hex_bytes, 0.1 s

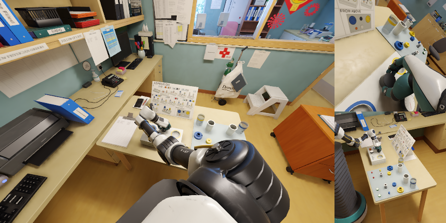R -28 707 519, 0 100 0, 100 0 4, 34, tips 15 21 124, 23 70 125, 6 71 126, -10 43 55, -22 42 50. Base. Head -43 45. Camera 1561, 0 71 70, 100 0 0

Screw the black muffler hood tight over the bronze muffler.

8008008008037FF7D0C827FA7B380D80783580D80083480D800800800800800800800800800800800
